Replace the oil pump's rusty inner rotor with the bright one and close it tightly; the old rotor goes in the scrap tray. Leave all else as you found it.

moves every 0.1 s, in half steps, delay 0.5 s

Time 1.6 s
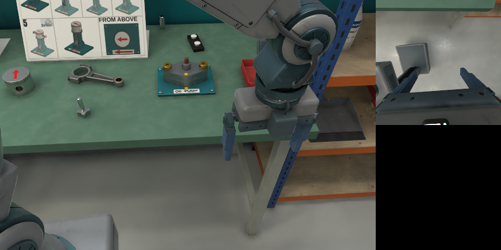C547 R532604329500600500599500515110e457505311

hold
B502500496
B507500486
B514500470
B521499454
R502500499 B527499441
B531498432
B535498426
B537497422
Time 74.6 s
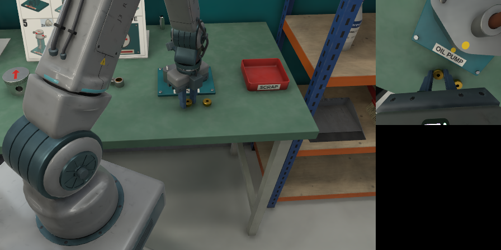C547 R501655415500600500579500561038e485522373

R500428500500516500505
R501406502500528500500
R501400515500536500500
R500412530500538500503
R498438560500538500500
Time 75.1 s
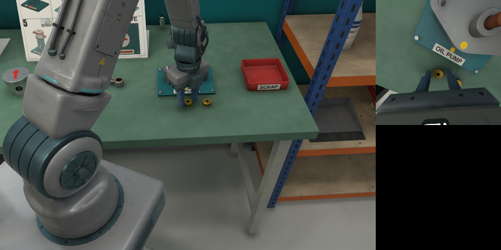C547 R501651415500600500580500560038e484520370

R496464584500538500503
R494488600498536501500
R495500599498534501500
R496510578500528500500
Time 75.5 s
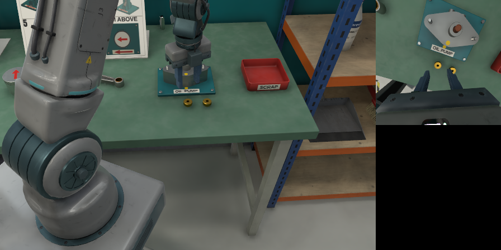C547 R501633418500600500591500541046e476512362

R499516549502520499500
R500512523502510499500
hold
hold
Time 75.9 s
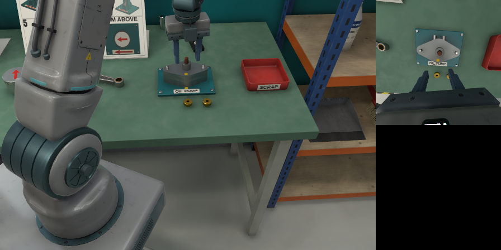C547 R501628437500600499599500516049e475517372

R499500498500500500500
R499504498500500500495
R499518498
R499534496
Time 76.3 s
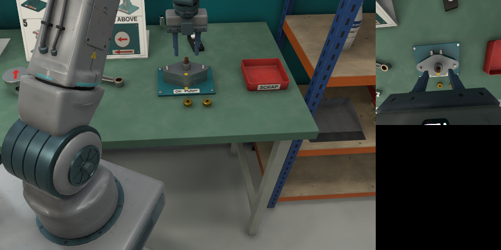C547 R501630444500600500600500506049e475521377

R499542498
R499540498
R502534499
R499528498500500500503
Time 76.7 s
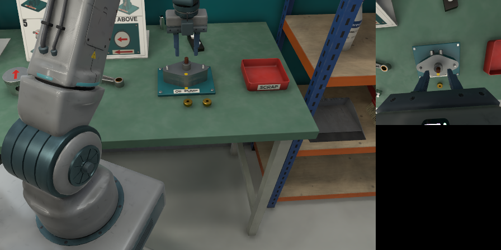C547 R500631444500600500600500506044e475521377

R500518500
hold
R500500500500500500495
R500500500500500500460
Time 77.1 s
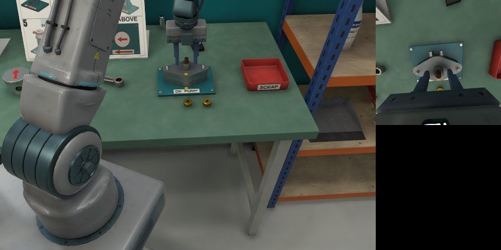C547 R500639443500600500600500506044e476524380

R500500500500500500460
R500500500500500500490
R500500500500500500490
R500500500500500500490
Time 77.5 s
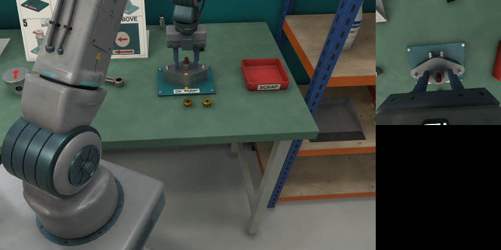C547 R500642443500600500600500506045e477525381

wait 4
R500488500
R500478500
R500470500
R500466500
R500460500
R500454500
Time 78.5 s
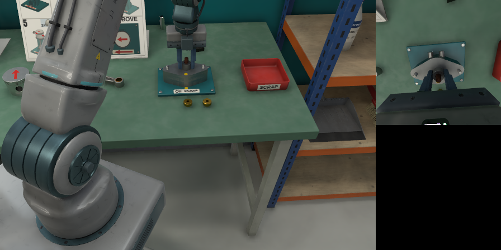C547 R500641443500600500600500506027e477525381

R500458500
R500466500
R500480500
hold
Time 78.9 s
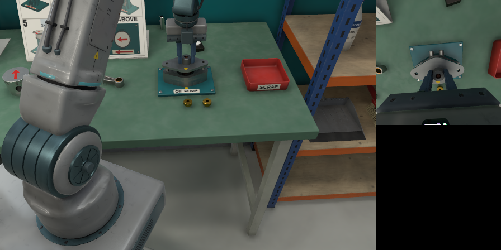C547 R500635443500600500600500506027e476522378

hold
R491492488
R479484471
R460484448
